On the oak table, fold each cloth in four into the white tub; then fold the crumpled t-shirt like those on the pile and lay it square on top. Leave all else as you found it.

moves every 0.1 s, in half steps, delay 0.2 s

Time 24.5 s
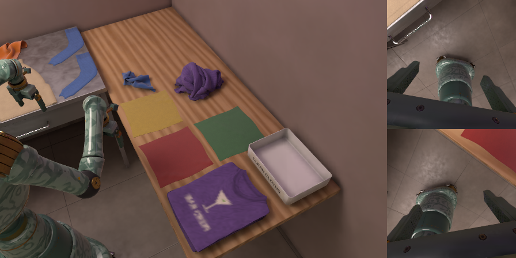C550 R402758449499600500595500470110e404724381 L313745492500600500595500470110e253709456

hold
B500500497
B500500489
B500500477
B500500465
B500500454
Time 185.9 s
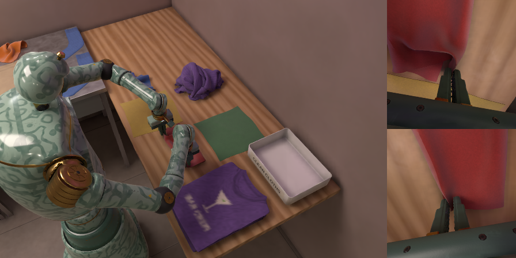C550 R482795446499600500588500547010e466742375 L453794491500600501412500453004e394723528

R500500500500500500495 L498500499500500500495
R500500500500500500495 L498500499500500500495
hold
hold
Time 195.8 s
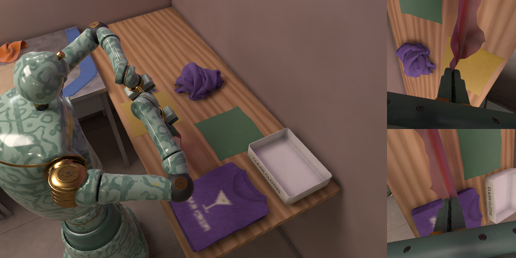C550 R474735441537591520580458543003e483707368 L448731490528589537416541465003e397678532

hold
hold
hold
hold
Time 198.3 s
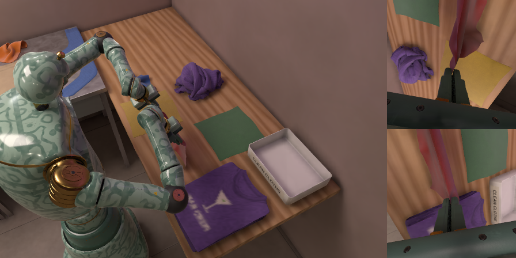C550 R478750444539590521579456543003e478724367 L453746492530587538417544466003e398690533

R529524515502500497500 L530524516502500497500e501536498
R529526515502500497500 L529528515502502497500e498538499
R529530515502500497500 L527530517501502496500
R529528515502500497500 L529528515
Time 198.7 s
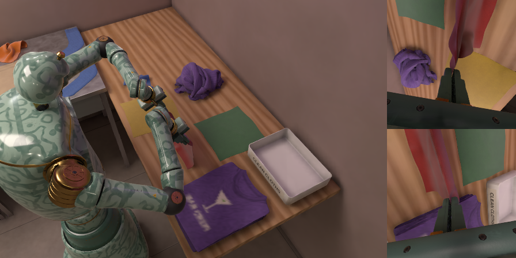C550 R485755447541589522578454542003e475729368 L459751496532586539417546467003e399697532

R527530514502500497500 L529528515502500497500
R529528515502500497500 L529528515
R527530514502500497500 L529530515502502497500
R527530514502500497500 L529530515
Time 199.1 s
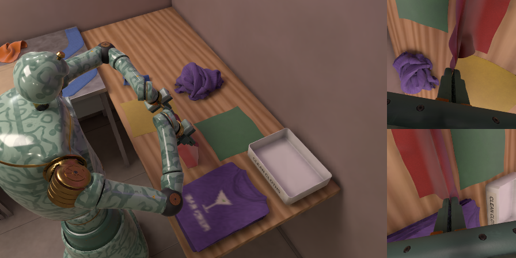C550 R491762450542588522577452542003e473733369 L465758499534585540418547468003e399703531

R527532514 L527532514
R528534512 L527532514
R527534514 L527534514
R527534514 L526534516
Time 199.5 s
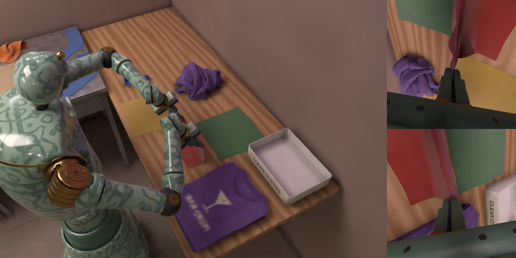C550 R496768453544587523577451541003e472735370 L470764502535585540418548469003e400708530

R527534514 L524536514
R527536514 L527536514500500497500
R527536514 L527536514
R524532512 L525532513
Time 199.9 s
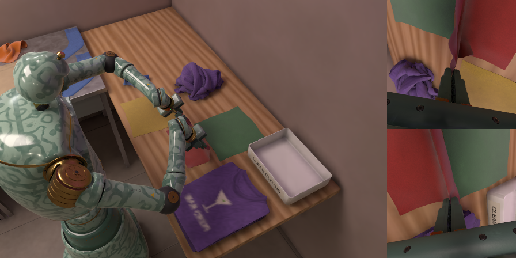C550 R502775456544587523577451541003e471736372 L476772505535585540418548469003e401712527

R515520506 L514520508
L505506503
R500498500
hold
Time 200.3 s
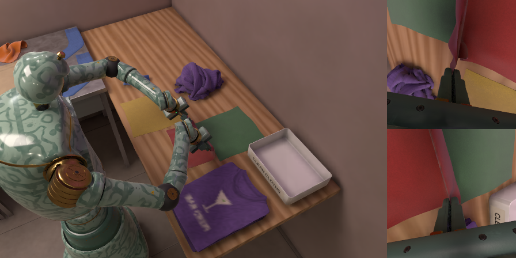C550 R507783459544587523577451541003e470737375 L482779508535585540419549468003e403716524

hold
R508508503499500502500 L508508506499500502500
R513516506498500503500 L515518510499498504500
R516520509498500503500 L520524514499498504500
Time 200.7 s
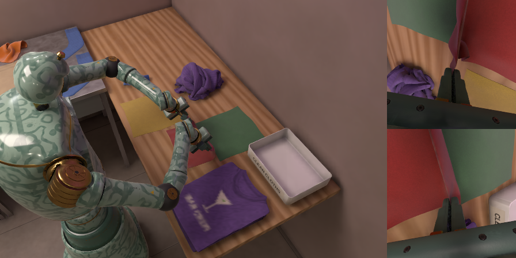C550 R508783459544587524577450541003e470737375 L482779508536585540419549468003e403716524

R514518505497500505500 L515522513497498505500
R498512499495500511500 L497512500494498508500
R484504491491500516500 L475504490494498513500
R478498487489500519500 L465500483493496517500
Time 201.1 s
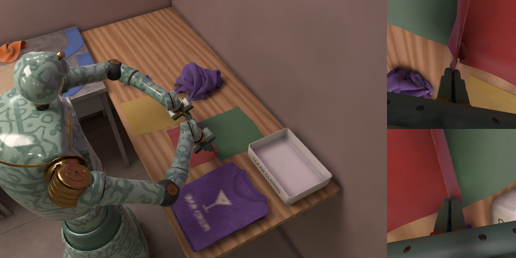C550 R510787461541589522578454542003e469736379 L485784510532586539418546467003e405718521

R476496486488500521500 L465500483493496517500
R478500487488500524500 L467502484493496517500
R481504489488500524500 L469504485491494516500
R482502490487502522500 L470504487490494518500
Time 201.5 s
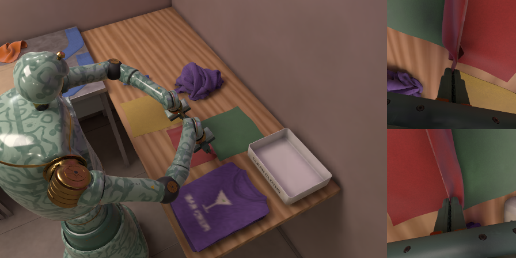C550 R506787459527595515584469545003e470735381 L479784507521592534414534463003e405717521

R482500490487502522500 L470504487492496519500
R481502489487500522500 L470504487492496519500
R482504487487500522500 L470504487493496517500
R484502489487500522500 L472504488492496514500
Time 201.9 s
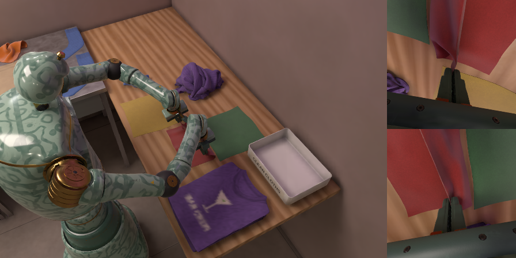C550 R502788457511599506588488547003e470732386 L473785504509596528412521458003e405717521

R484502491487500522500 L475506487494496513500
R482504490488500524500 L475508490494496513500
R484506489488500524500 L475508490494496513500
R485506490486500524500 L475508490496498512500
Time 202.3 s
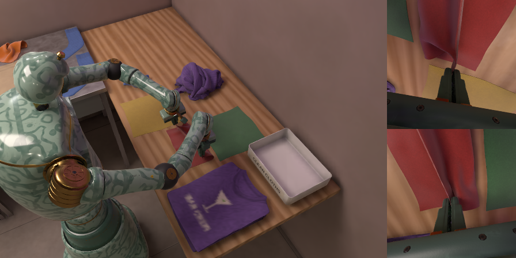C550 R499789455496600498588504547003e469730391 L468786501500597523411511455003e406717521

R485504490487500522500 L478506490496498512500
R490500493491500513500 L485504494
hold
hold
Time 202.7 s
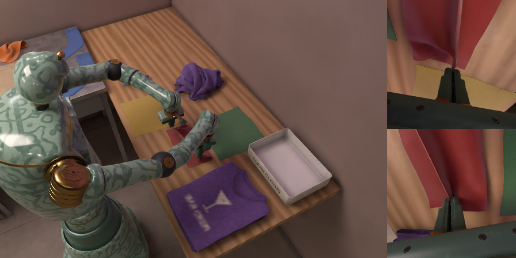C550 R496790453479597489585524546003e467725400 L464788499492598519412502453003e406717521

hold
hold
hold
hold
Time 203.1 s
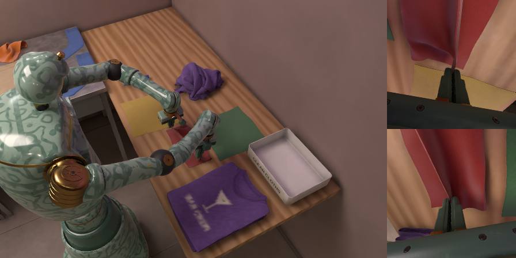C550 R495790453477596488585526546003e466724402 L463788499491598519412501453003e406717521

R498498496499500502507 L497500500498498506507
R498498496498500503517 L496500499496498509517
R497496498498500503500 L496500495493498510500
R494496498498500503510 L495498497494498508510
R492496497498500503500 L494498498497498508500
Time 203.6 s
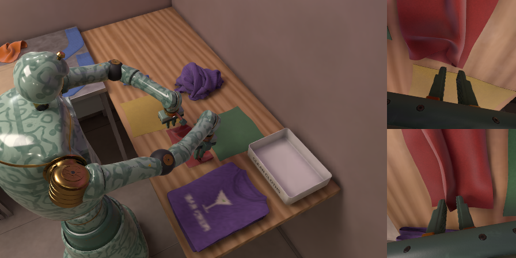C550 R495790452476596487585528546020e466724403 L463788499487598517412497452020e406717520

R492496497498500503510 L494496498498498506510
R493496495 L494498498
R492494494499500502510 L494498498498500503510
R492494494498500503500 L492496497497500505500
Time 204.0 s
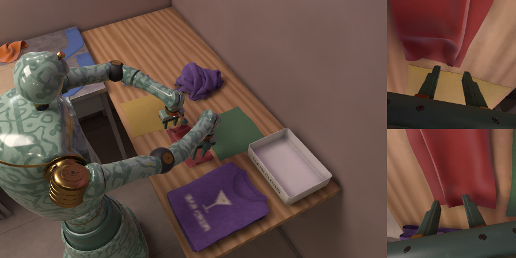C550 R494789452474595486584530545040e466723404 L462788498482597514413491451040e408717519

R492492497 L492492497
R493478493505500493500 L493478500498500499500
R493462485509500484500 L491464499499500492500
R492452480511500481500 L490454498496500488500
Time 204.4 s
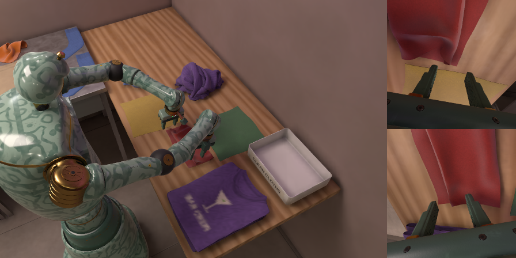C550 R493788451472595484583532545050e466724402 L460787498479597512414487451050e407717519

R491452481511500481500 L490454498496502488500
R493454483510500482500 L493454500496502488500
R493452483510500482500 L492454497496500488500
R493450483511500481500 L491454499498500489500
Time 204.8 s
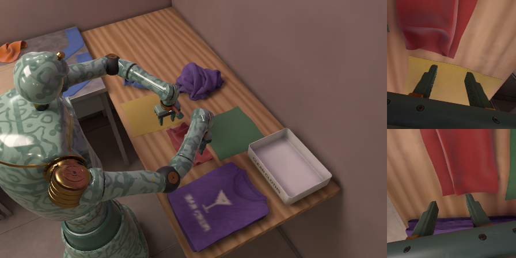C550 R491779448485598492587518547050e471729386 L459779498486598511413493452050e403712525

R493454483510500482500 L491456499497502490500
R495470489505500489500 L494472498
hold
L499500502500500500500
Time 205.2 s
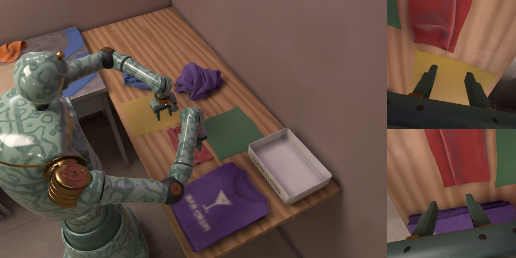C550 R490770444498600499588502547050e475728376 L457770497495599509412500453050e399708531

hold
hold
R499480467504514498500 L503490485505500503500
R502460435508530496500 L508482471511500505496
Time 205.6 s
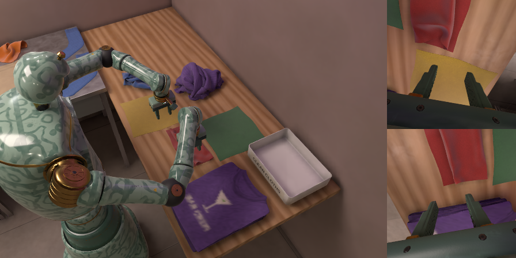C550 R490768444500600500588500547050e475728375 L457768498496600508412500453050e398707531

R504452417508536496500 L510476461513500506500
R501452418508536496500 L508476461513500506500
R499452421508536496500e504470410 L507478466513500506500
R500452420508536496500e499470411 L507478466513500506497
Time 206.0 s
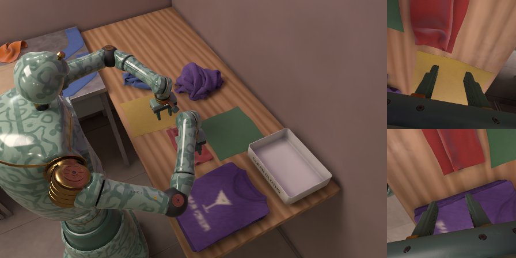C550 R490762433503600504595496532050e478724362 L458766493493599514412500453046e404704527

R501452418508536496500e495464413 L509478462513500506500
R501450418507536497500e491460415 L509476462511500505500
R501450418507536497500 L508476464511500505500
R501450418508536496500 L507478466513498506496
